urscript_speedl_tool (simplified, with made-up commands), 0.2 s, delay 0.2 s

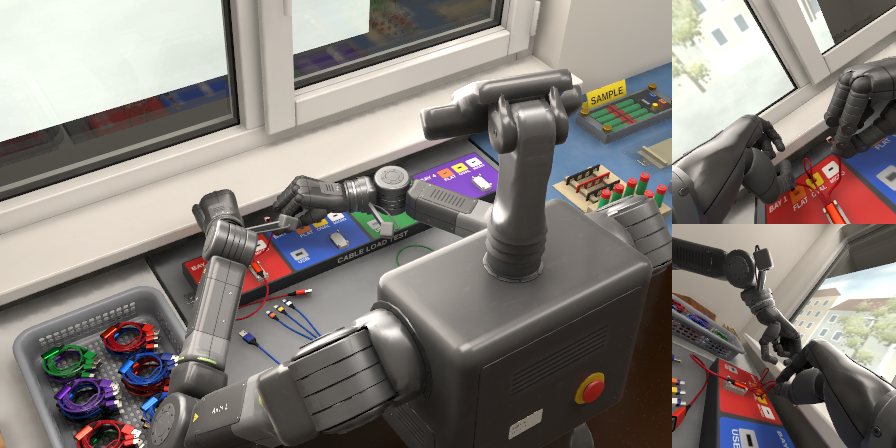R -103 1064 1185, -77 63 -13, -61 -78 -13, 0, tips 15 37 126, 17 51 125, 6 44 66, -10 41 59, -22 41 54. L -187 1056 1180, -3 88 48, 32 46 -83, 5, tips 18 -32 106, 18 -62 108, 6 -44 74, -10 -40 66, -21 -39 60. Base. Camera 1160, 0 67 75, 100 0 0

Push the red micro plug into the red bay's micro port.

right: speedl(in_tool([-0.001, 0.011, 0.005, -0.09, 0.25, 0.42]), a=5)
right: rq_move(254)
right: set_thumb([0.000, 0.000, 0.000])
right: set_index([0.000, 0.000, 0.000])
right: set_middle([0.000, 0.000, 0.000])
right: set_ring([0.000, 0.000, 0.000])
right: set_little([0.000, 0.000, 0.000])
left: speedl(in_tool([-0.184, 0.054, 0.047, -0.56, -0.40, -0.08]), a=5)
left: rq_move(241)
left: set_thumb([0.000, 0.000, 0.000])
left: set_index([0.000, 0.000, 0.000])
left: set_middle([0.000, 0.000, 0.000])
left: set_ring([0.000, 0.000, 0.000])
left: set_little([0.000, 0.000, 0.000])
set_base([0.000, 0.000, 0.00])
